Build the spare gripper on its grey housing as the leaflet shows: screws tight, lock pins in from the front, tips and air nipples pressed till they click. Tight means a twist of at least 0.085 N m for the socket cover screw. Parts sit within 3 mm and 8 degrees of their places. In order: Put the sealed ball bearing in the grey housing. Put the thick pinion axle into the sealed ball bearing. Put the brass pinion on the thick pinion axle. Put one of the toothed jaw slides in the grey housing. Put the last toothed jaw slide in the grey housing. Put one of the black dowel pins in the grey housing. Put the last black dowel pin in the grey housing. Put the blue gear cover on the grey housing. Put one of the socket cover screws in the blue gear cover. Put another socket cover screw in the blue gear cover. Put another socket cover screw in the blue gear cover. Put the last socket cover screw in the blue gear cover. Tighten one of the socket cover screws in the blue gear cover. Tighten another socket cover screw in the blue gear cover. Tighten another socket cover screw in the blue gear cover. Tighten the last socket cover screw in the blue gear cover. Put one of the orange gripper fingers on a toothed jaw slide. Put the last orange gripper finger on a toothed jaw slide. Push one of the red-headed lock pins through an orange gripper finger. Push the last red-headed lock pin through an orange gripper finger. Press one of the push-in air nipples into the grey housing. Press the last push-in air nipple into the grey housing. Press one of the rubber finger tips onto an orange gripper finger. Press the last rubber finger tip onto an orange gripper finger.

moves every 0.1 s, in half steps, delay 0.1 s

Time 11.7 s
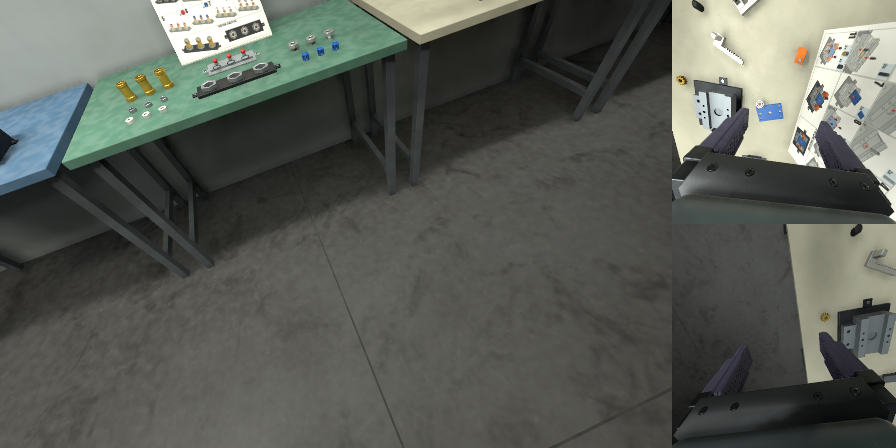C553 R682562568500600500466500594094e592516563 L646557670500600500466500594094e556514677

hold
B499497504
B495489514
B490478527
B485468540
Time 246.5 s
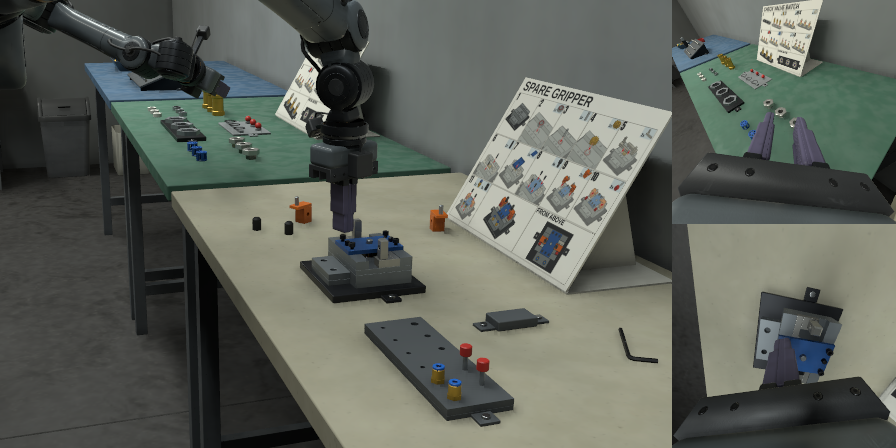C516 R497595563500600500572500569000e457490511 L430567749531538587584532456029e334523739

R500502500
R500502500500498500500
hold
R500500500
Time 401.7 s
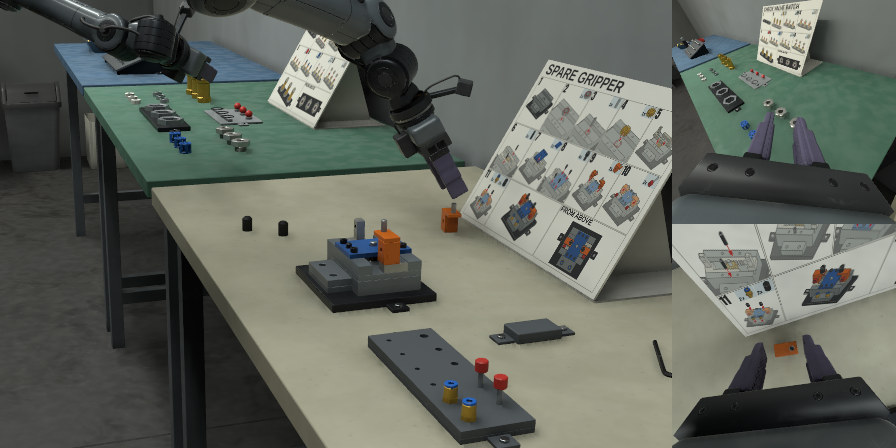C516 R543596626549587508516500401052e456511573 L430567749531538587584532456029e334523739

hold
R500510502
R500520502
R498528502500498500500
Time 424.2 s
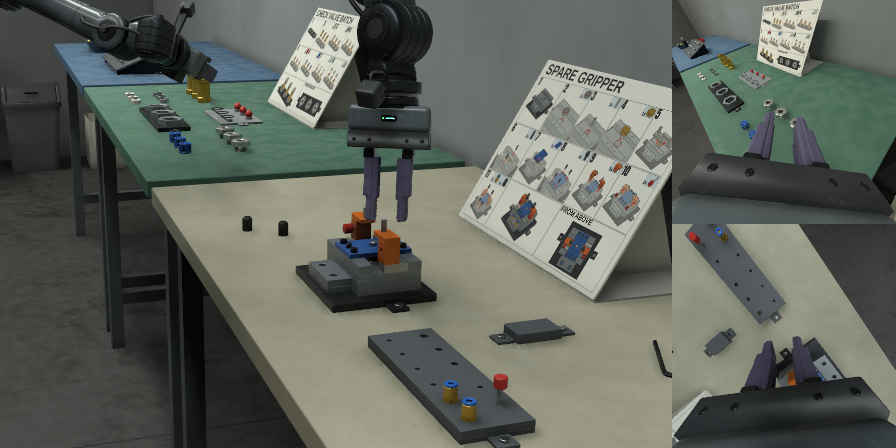C516 R510580522498597476401501511026e453484505 L430567749531538587584532456029e334523739

R547506391454436493500e494508482
R549508393456436487500e483532446
R549514397458438482500e469550418
R549518401462440478500e453560401
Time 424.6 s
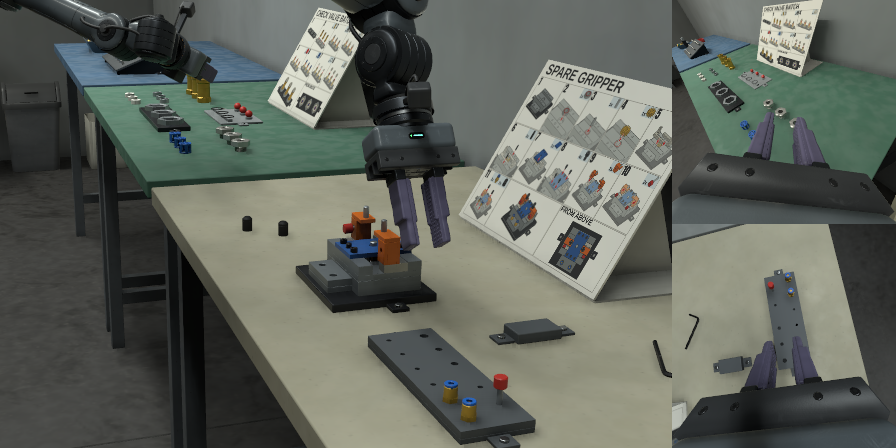C516 R520581499520584449407500463026e452486502 L430567749531538587584532456029e334523739

R549522409466440474500e435558393
R545526417472444472500e419560391
R537530430476452472500e417554409
R529532440482462474500e429548433
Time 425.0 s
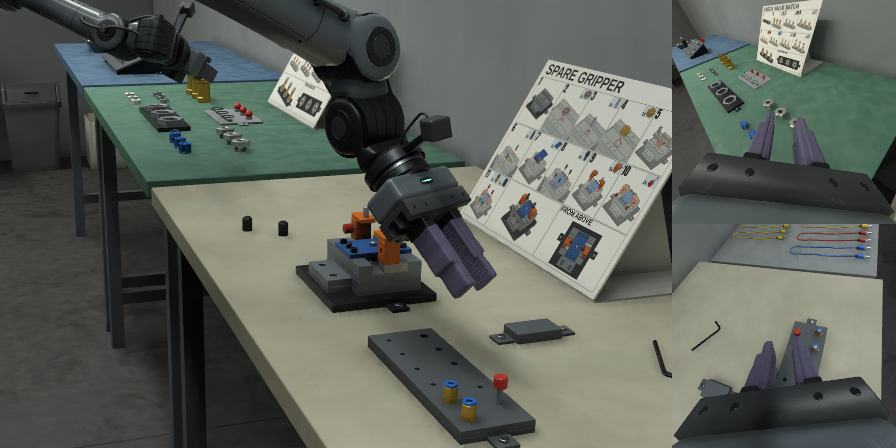C516 R531586479556564447431500427026e440499480 L430567749531538587584532456029e334523739

R521534452488474480500e454540461
R516534462494484488500e480528482
R512530476498492494500e498518498
R506524486e504514506
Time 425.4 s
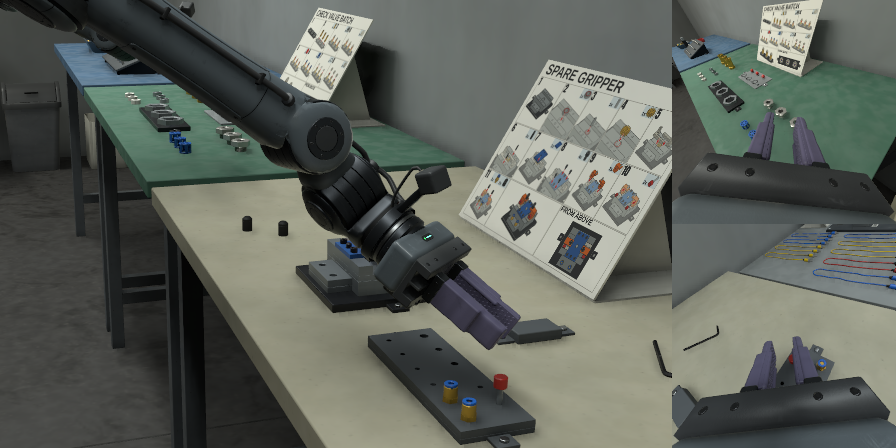C516 R536593468573551455448500415026e430507471 L429567749531538587584532456029e334523739

R502516496e500512500
R500508498
hold
hold
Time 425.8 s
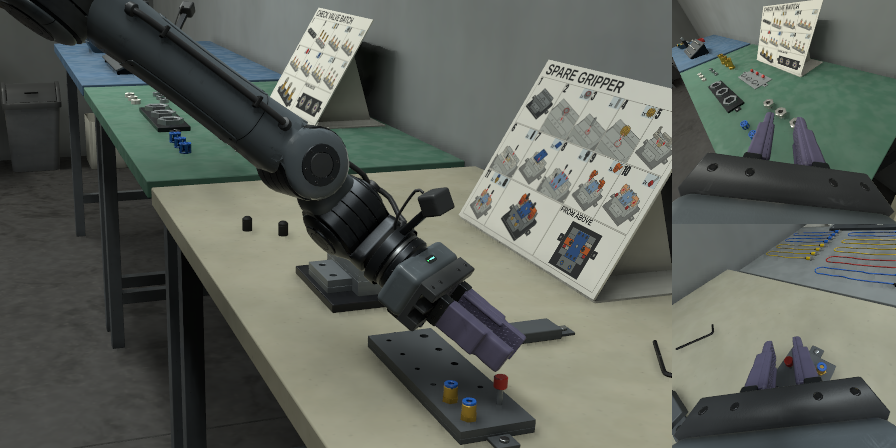C516 R536597466574550455448500414026e431510472 L430567749531538587584532456029e334523739

hold
R498512500
R498524498e502518504
R498526500e504518504
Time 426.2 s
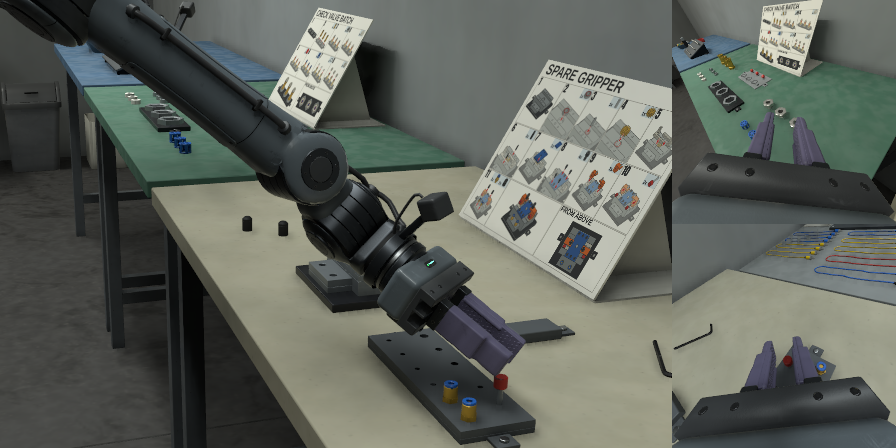C516 R536599466574550455449500414026e431510472 L430567749531538587584532456029e334523739

R498522500e504512504
R502512502e498512500
hold
hold
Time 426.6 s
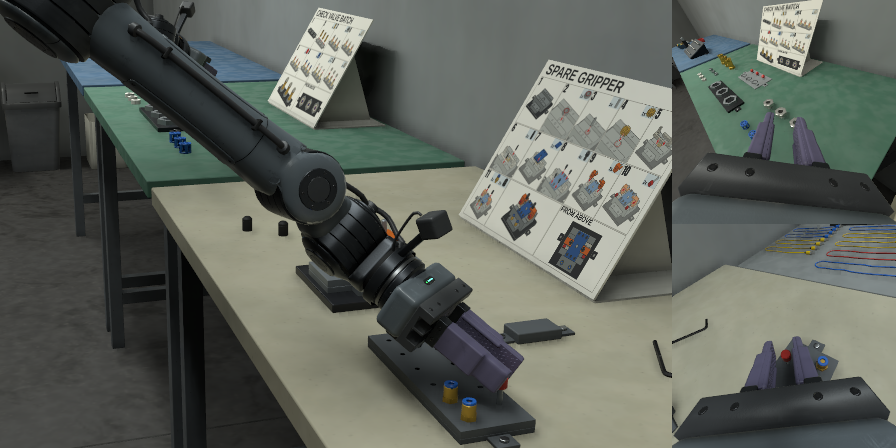C516 R536602466574550455448500414026e431514473 L430567749531538587584532456029e334523739

R500500500
hold
hold
R500500500500500500474
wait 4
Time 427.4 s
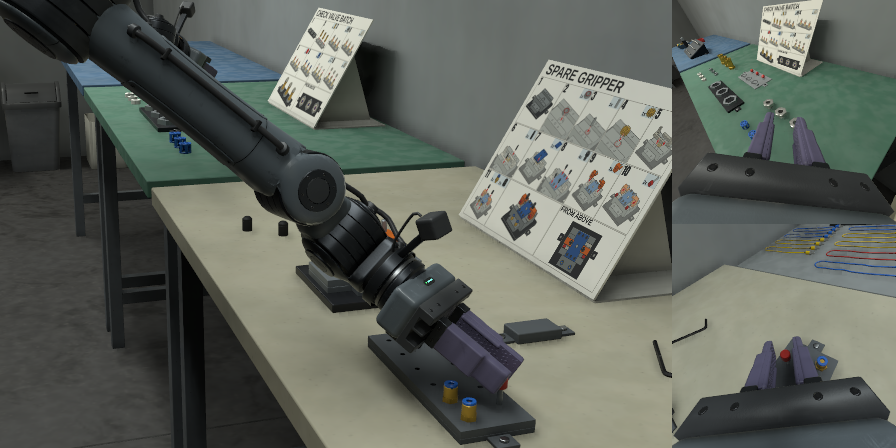C516 R536602466574550455448500414024e431514473 L430567749531538587584532456029e334523739

hold
hold
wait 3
R500484500
R498464502e476498482
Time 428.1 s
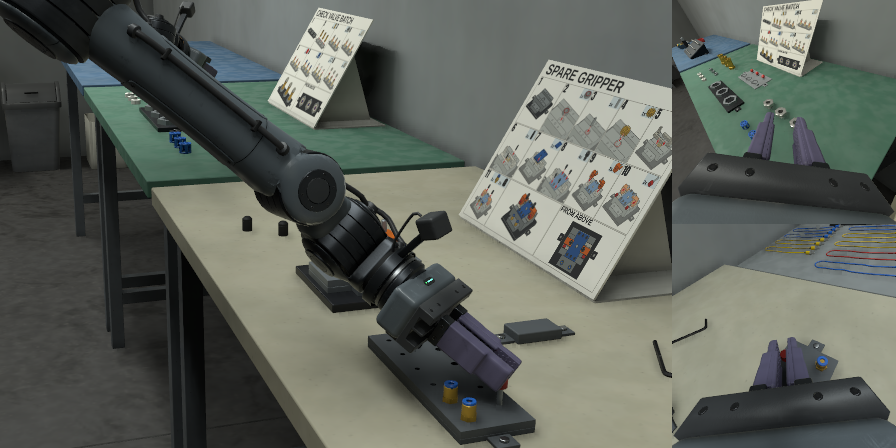C516 R536602466574550455448500414013e431514473 L430567749531538587584532456029e334523739

R494444506502506504500e474488478
R490432510506514508500
R488426520510524512500
R482432524514534518500
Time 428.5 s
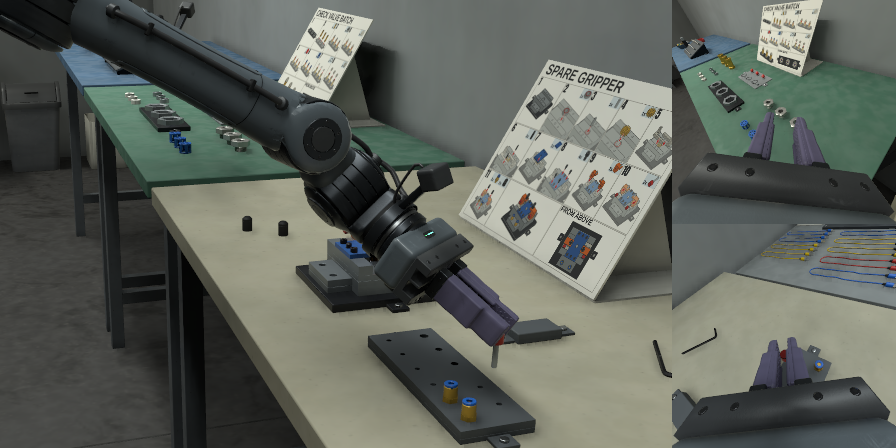C516 R535590468569554452443501418013e427511469 L430567749531538587584532456029e334523739

R476436532518540522500
R470442540522546524500e571476557
R467448546526552524500e579470571
R469462548524548520500e563454571
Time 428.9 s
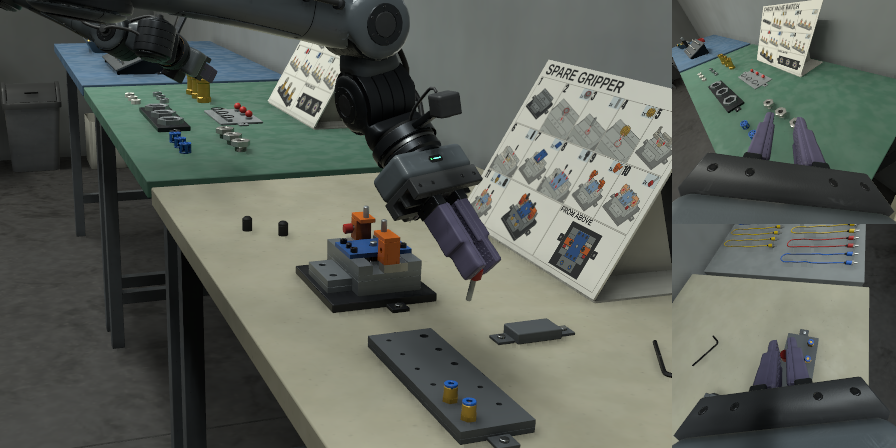C516 R529576476544571445421501438013e435507476 L430567749531538587584532456029e334523739

R472476542522538514500e551436561
R476480534520534512500e535426556
R476480532520534510500e527434552
R471478546526544510500e523440554
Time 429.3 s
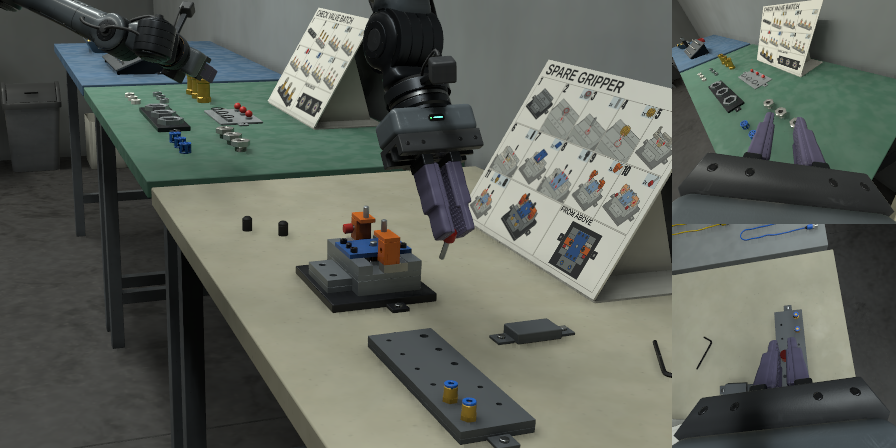C516 R523571484521584449407501464013e446495489 L430567749531538587584532456029e334523739

R463480564536556510500e517446550
R461484576542562506500e504458530
R461492580546562501500e492478500
R461500580546562495500e480498468
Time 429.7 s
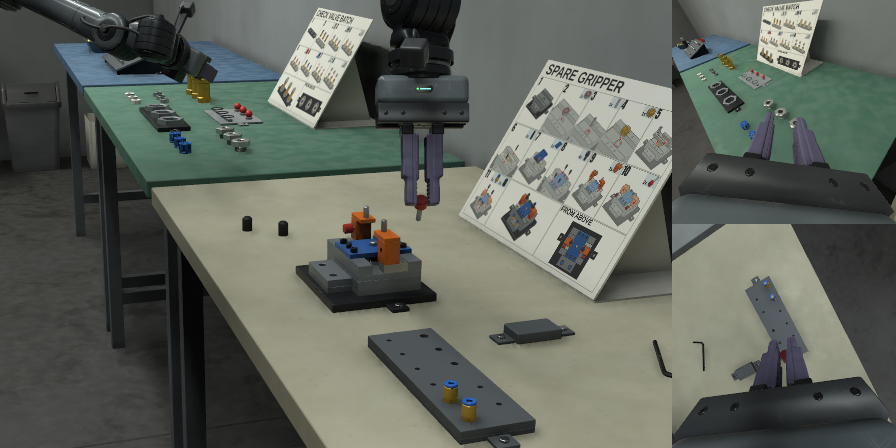C516 R515567499500595470400501505013e449483498 L430567749531538587584532456029e334523739

R463506582544564491500
R467512584544564485500
R471520582542562480500
R473528580538562474500
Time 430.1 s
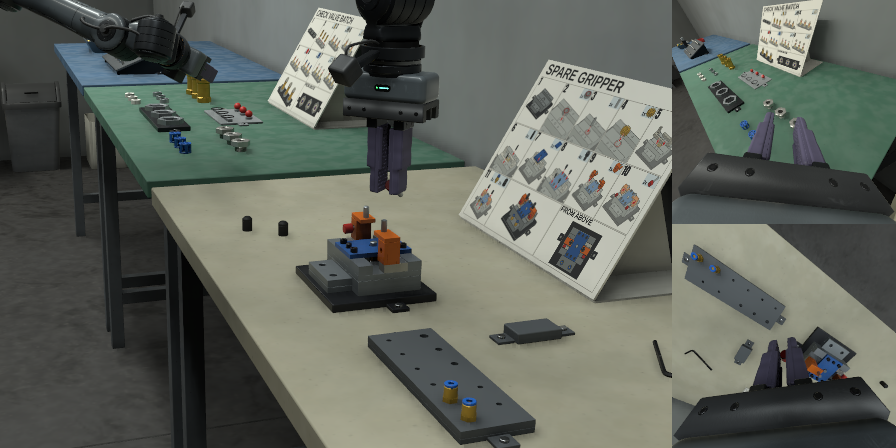C516 R508569517502600502414500551013e443486487 L430567749531538587584532456029e334523739

R475536578534562470500
R477548576530562466500
R477558570526558466500
R481564560522548468500
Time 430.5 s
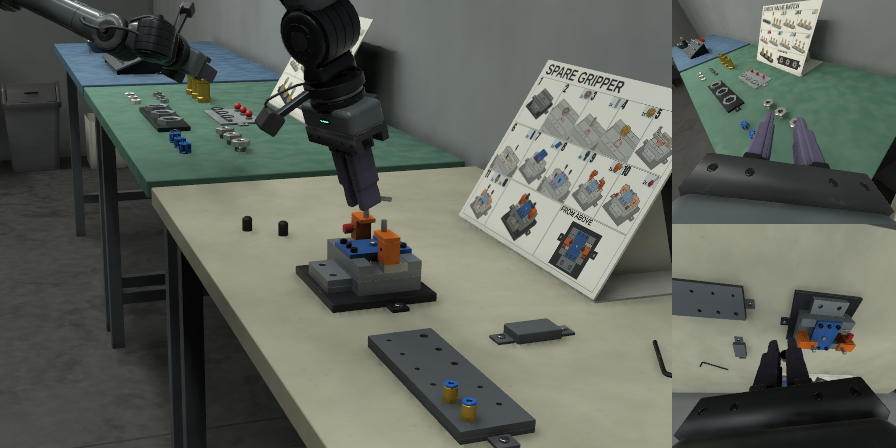C516 R502578533529594518446501584013e430497472 L430567749531538587584532456029e334523739

R485566546516538474500
R488564532508524484500
R492558522
R494546512
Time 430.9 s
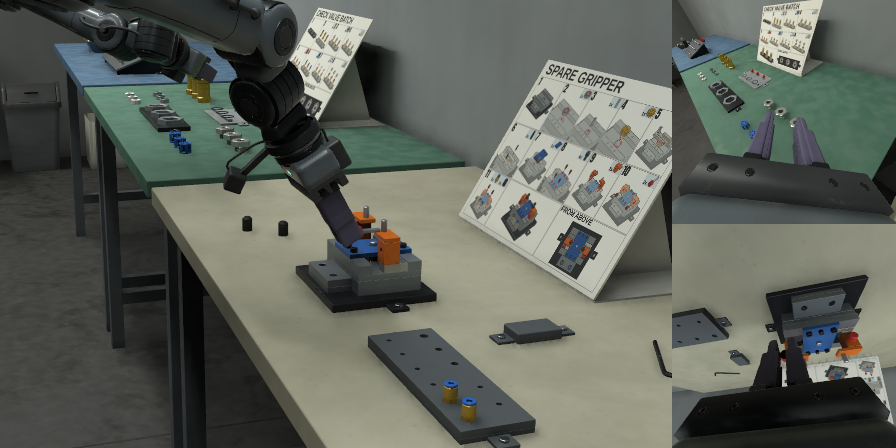C516 R499593542547587517467500594013e429503471 L430567749531538587584532456029e334523739

R496530506
R498516502
R500506500
hold
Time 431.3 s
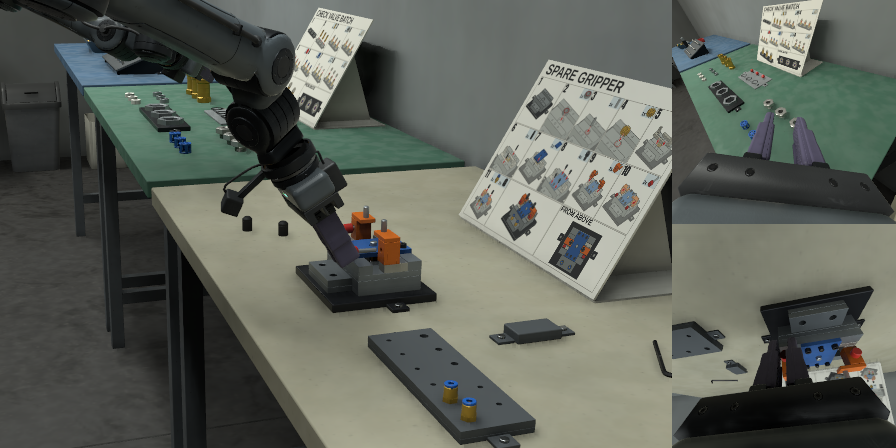C516 R498598544547586517467500594013e432505473 L430567749531538587584532456029e334523739

hold
R504500500
R506502502
R508502504
R508500504
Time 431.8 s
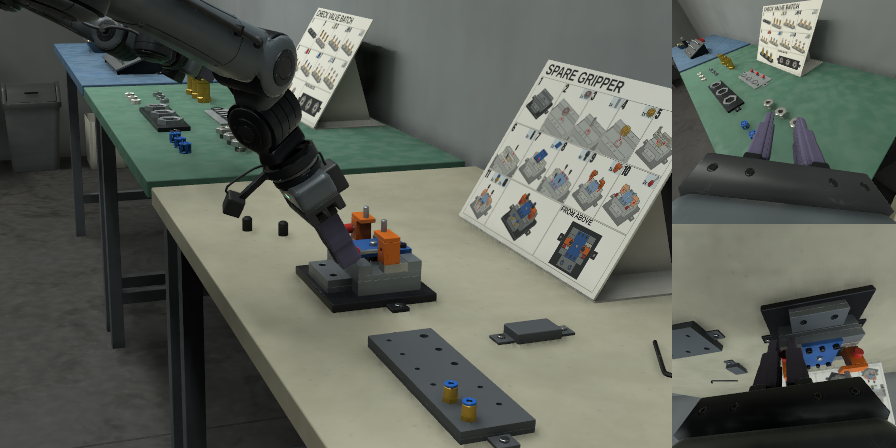C516 R499599544547587517467500594013e432505473 L430567749531538587584532456029e334523739

R506498502
R506498502
hold
R504500500
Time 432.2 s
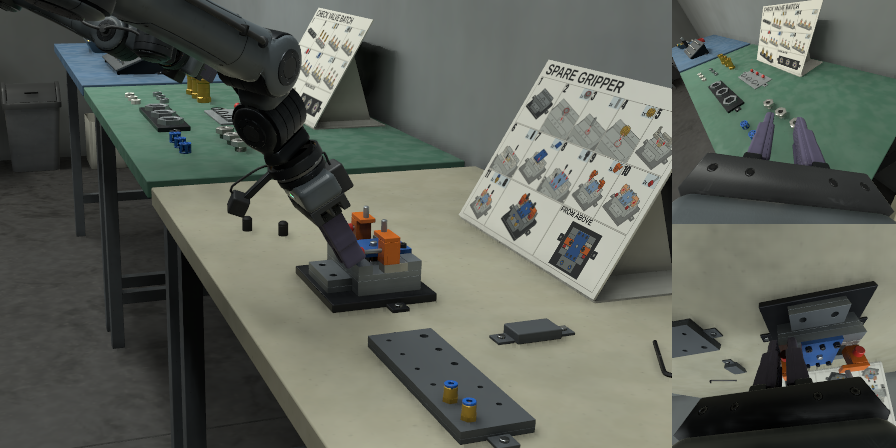C516 R500599544547586517467500594013e433505474 L430567749531538587584532456029e334523739

R504500500
hold
hold
hold
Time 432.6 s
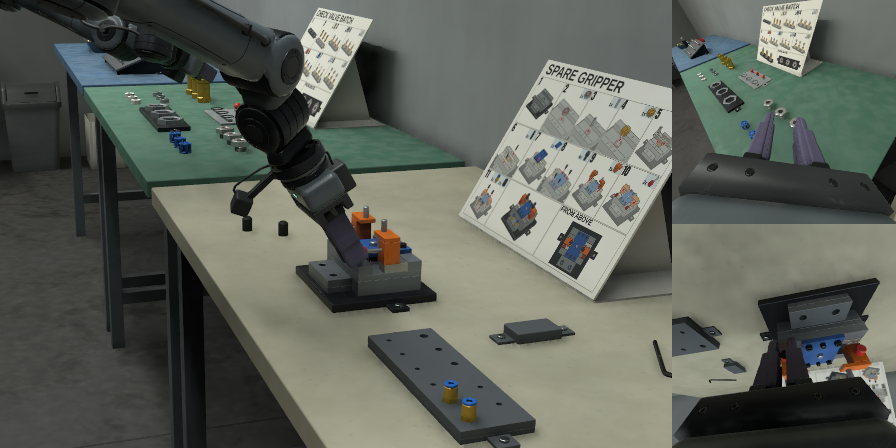C516 R501599544547586517467500594013e434505474 L430567749531538587584532456029e334523739

R506500502
R514500506
R518500508500500498500
R516500506
R514500504
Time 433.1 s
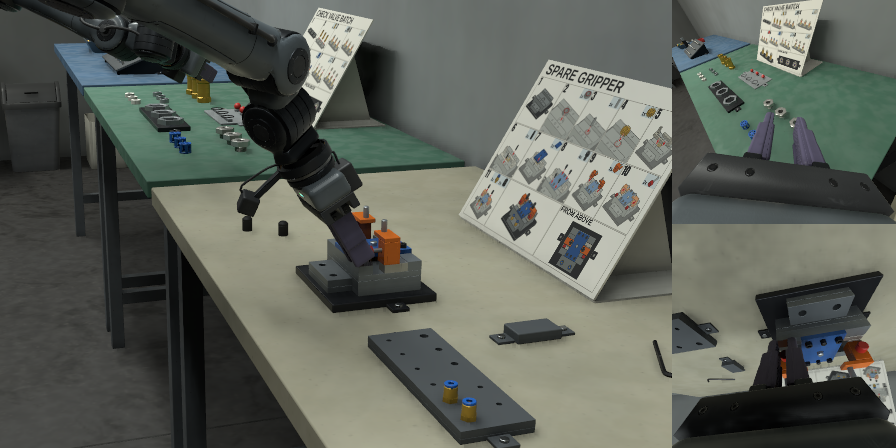C516 R503599545548586517467500594013e435505476 L430567749531538587584532456029e334523739

R512500504
R508502504
hold
hold
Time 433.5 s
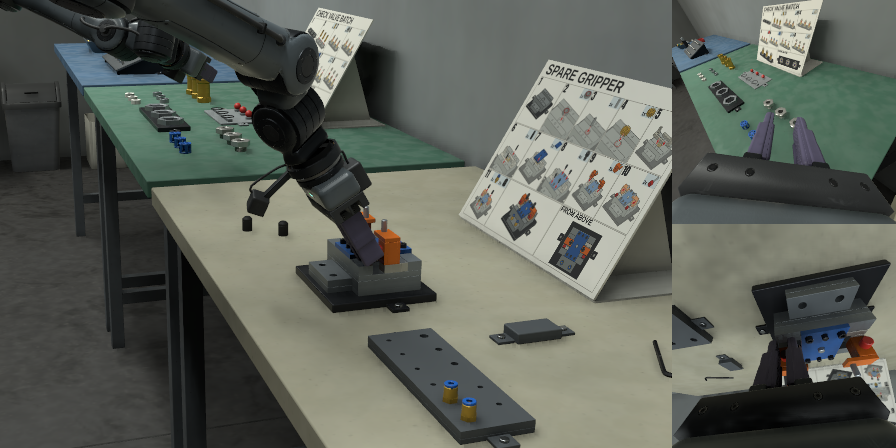C516 R506599546548586517467500594013e437505477 L430567749531538587584532456029e334523739

hold
R502500500500500500510
hold
hold
hold
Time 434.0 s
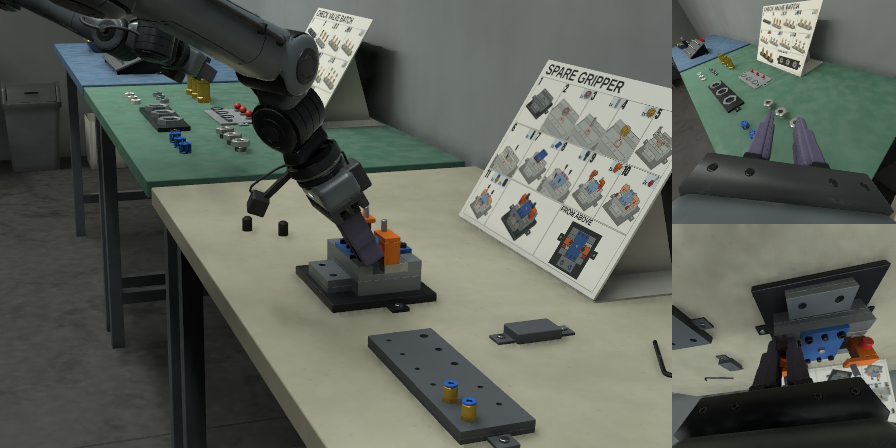C516 R506599546548586517467500594021e437505477 L430567749531538587584532456029e334523739

hold
R498500500
R498494498
R496486498
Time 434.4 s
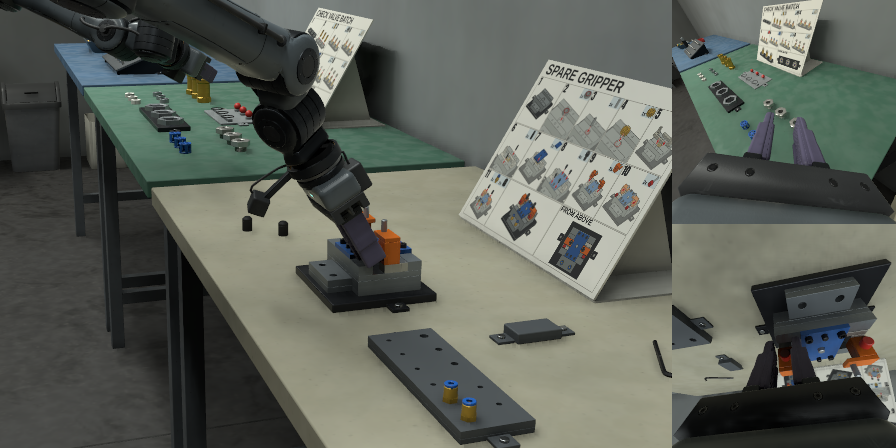C516 R506599546548586517467500594023e437505477 L430567749531538587584532456029e334523739

R494482498
R496484498
R498488500
R498494500
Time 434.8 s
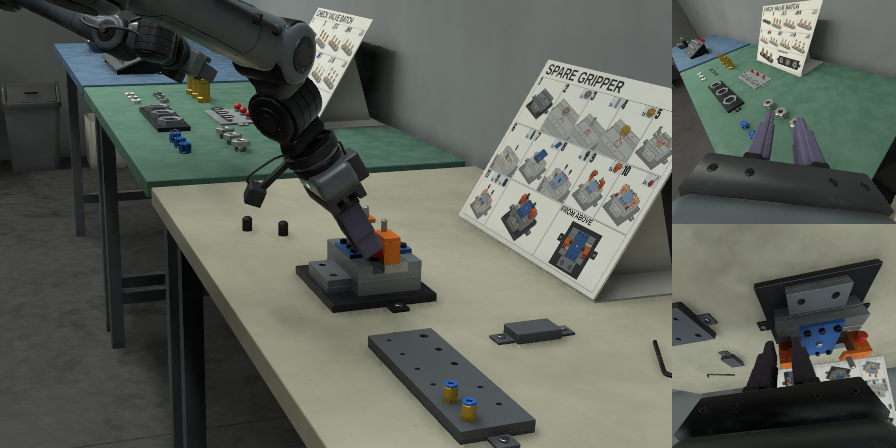C516 R505595546548586517467500594023e436504476 L430567749531538587584532456029e334523739

hold
hold
R500500500
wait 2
R502486492500500500503
